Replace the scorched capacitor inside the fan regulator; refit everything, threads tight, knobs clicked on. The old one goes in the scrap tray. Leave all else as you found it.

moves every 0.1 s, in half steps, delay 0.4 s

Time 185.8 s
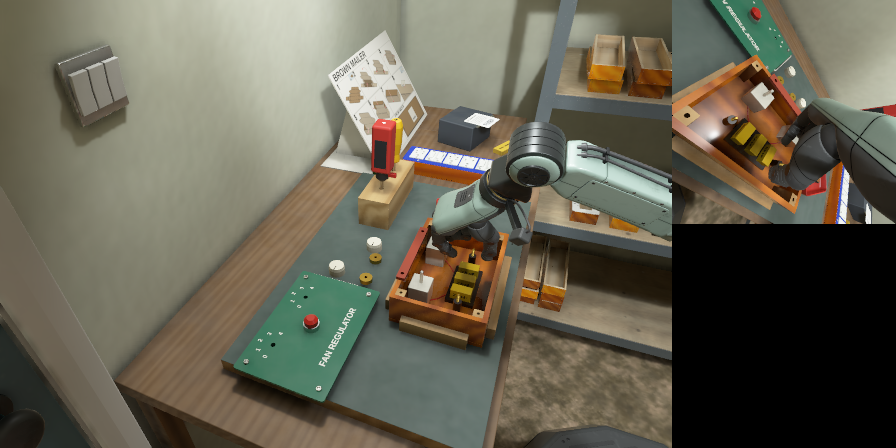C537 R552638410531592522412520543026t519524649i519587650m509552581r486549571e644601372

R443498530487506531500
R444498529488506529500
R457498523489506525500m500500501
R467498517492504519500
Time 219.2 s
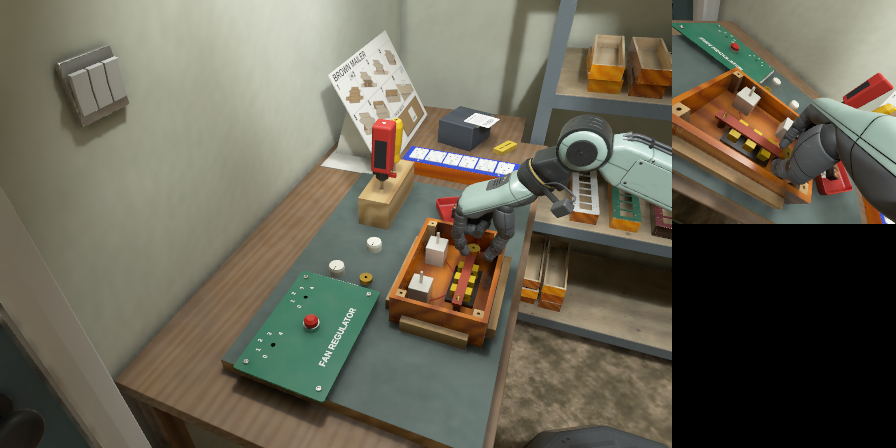C537 R559642415499600500409499542012t520536649i521580651m508552589r487549580e661600364

R496498449t506505500
R530498489
R544500532t501502500
R539500559
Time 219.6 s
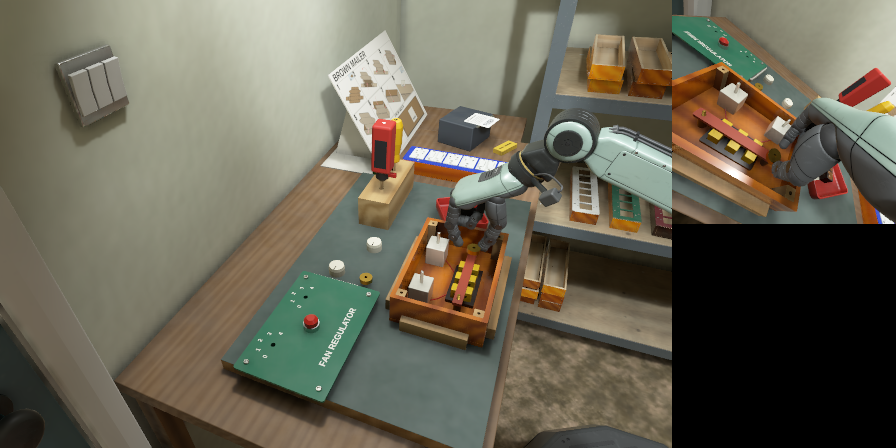C537 R556642419500600500409500542015t514531649i521577650m508552589r487549580e657600366

R525502548
R510502516i500495499
R502500501i500499500
hold
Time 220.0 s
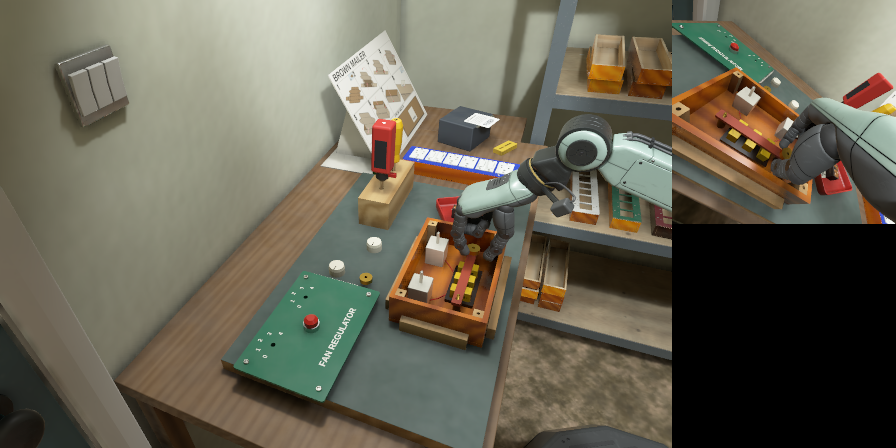C537 R559642415499600500409499542012t520535649i521580651m508552589r487549580e661600364

R496500499
R479500503
R460498500
R455498467
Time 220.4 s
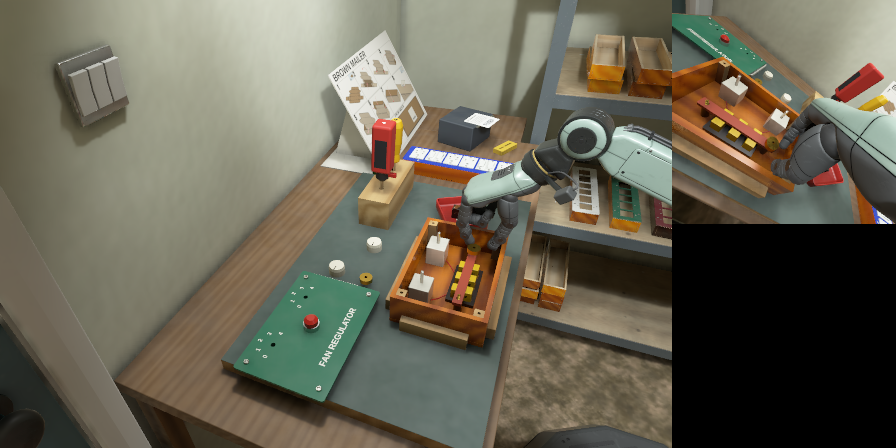C537 R562642422499600500409500542011t520535649i521577650m508552589r487549580e660600363

R464500438
R497498451
R532498487t504507499
R544502532t501501500
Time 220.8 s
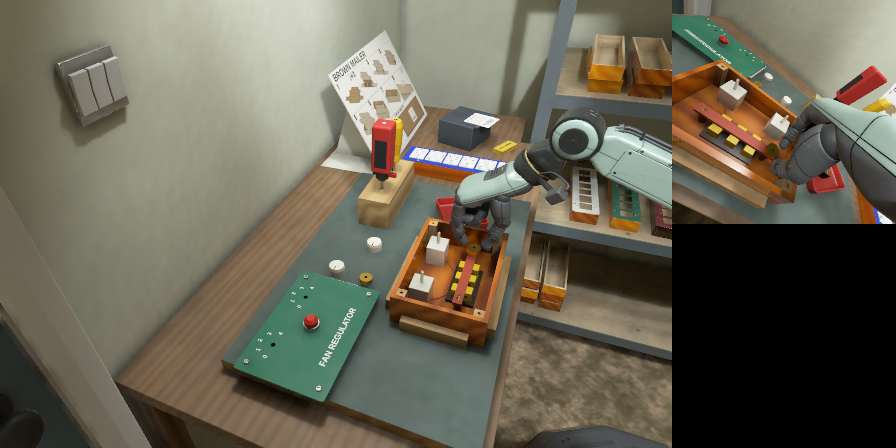C537 R558642422500600500409500542011t520535649i521577650m508552589r487549580e657600366

R535500558499498502500
R508504531498486499500t499499500
R479504490500474497500i500495499
R477502481501470498500i500497499
